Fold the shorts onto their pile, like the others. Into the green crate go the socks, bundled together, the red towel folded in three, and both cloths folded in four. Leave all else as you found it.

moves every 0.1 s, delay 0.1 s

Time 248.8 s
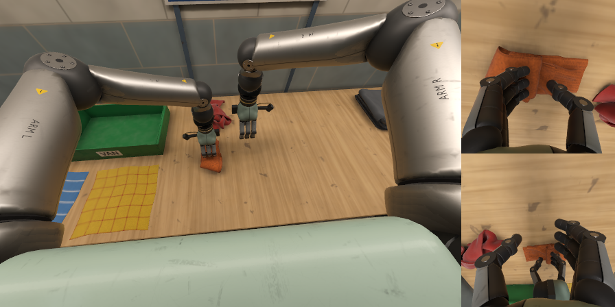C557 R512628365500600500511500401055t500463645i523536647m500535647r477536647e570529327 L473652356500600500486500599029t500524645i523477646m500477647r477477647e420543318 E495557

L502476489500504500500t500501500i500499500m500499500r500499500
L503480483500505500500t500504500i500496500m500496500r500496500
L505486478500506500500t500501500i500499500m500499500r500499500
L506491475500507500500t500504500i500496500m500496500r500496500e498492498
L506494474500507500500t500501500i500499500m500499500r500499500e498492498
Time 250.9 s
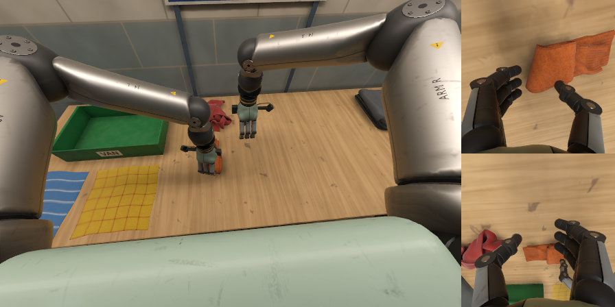C557 R512628365500600500511500401055t500463645i523536647m500535647r477536647e570529327 L477648333502599512517488598055t500537645i523465647m500464647r477464647e413538315 E495557

L499521499
L500515499
L500510498e505506502
L500505498
hold
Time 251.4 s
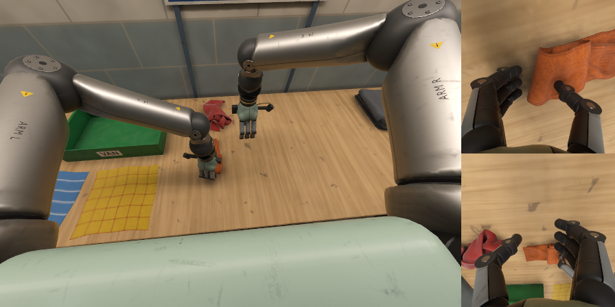C557 R512628365500600500511500401055t500463645i523536647m500535647r477536647e570529327 L477658333503599515520485597054t500537645i523465647m500465646r477464647e414544316 E495557

Lt500501500
hold
hold
L500500500
L500501500
L500501499
L500501499
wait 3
L501501500
L501501501t500496500i500502500m500502500r500502500
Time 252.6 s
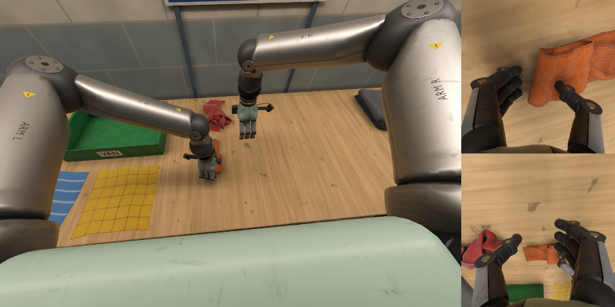C557 R512628366500600500511500401055t500463645i523536647m500535647r477536647e570529328 L477658333503599515520484597055t500537645i523465647m500465646r477465646e414545316 E495557

L501501502t500492499i500504500m500504500r500504500
L501500502501500500500t500491499i500505500m500504500r500505500
L501500502t500488498i500507499m500507499r500507499
L500500501t500491499i500506499r500506499
L500500500501500500500t500490498i500507499m500507499r500507499
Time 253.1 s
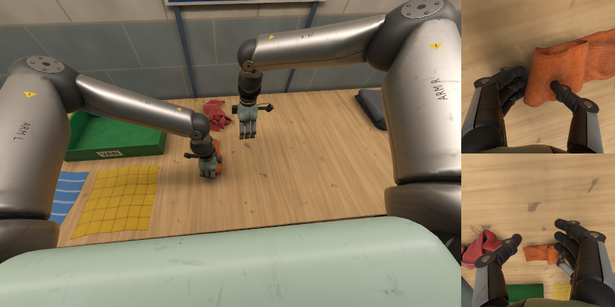C557 R512628365500600500511500401055t500463645i523536647m500535647r477536647e570529327 L477658335503599516520483597039t500528644i523471646m500471646r477471646e414545316 E495557

L500500500t500501502i500501501m500500501r500501501
L500500501t500501502i500502501m500502501r500502501
L501500501500500500500t500498500i500501500
L501500502501500500500t500492498i500505499m500505499r500505499
L500500502t500488496i500507498m500507498r500507498
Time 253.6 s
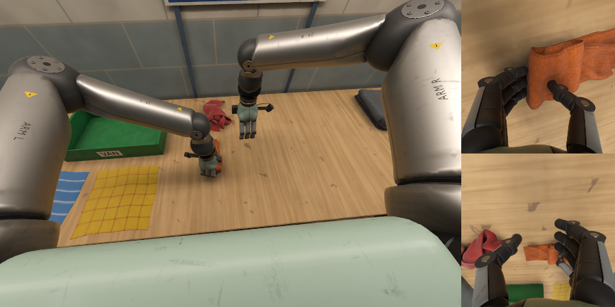C557 R512628366500600500511500401055t500463645i523536647m500535647r477536647e570529328 L478658336503598518520482596032t500524644i523475646m500475646r477475647e414545317 E495557

L500500501501500500500
L500500501t500492498i500505499m500505499r500505499
L501500501501500499500t500494499i500504500r500504500
L501499501m500503500
L500499501502500500500t500496500i500503500m500503500r500503500
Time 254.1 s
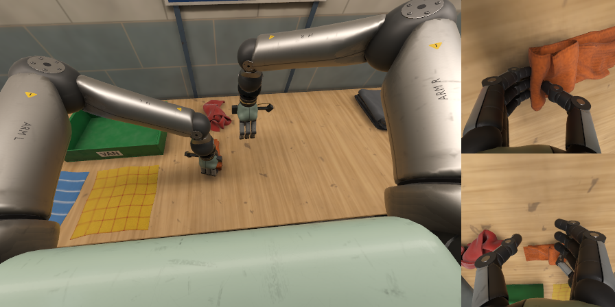C557 R512628366500600500511500401055t500463645i523536647m500535647r477536647e570529328 L478658337504598519520480596014t500513641i523483645m500481645r477482645e414545317 E495557

L500500502502500500500t500496500i500504500m500504500r500503500
Lt500496500m500504500r500503500
Lt500495499i500504499m500504499r500503499
Li500504499m500505499r500504499
Lt500495498i500504499
Lm500505499
Lm500505499r500503500
Lt500495498i500503499
hold
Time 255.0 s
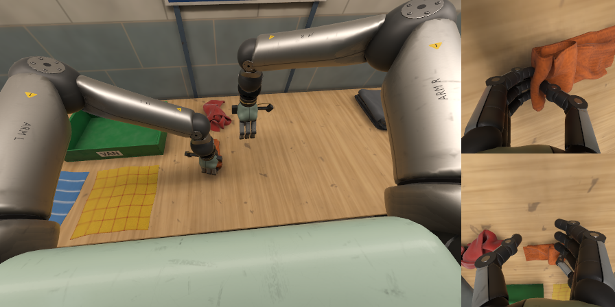C557 R512628366500600500511500401055t500463645i523536647m500535647r477536647e570529328 L478658338504598521520478596009t500510642i523487645m500484646r477487645e414545317 E495557

Lt500494498m500506499
Li500504499
Lr500503499
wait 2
L500497500498499500500
L500494501495498501500
L500489503491496502500m500506498r500503499
L500485504488495502500
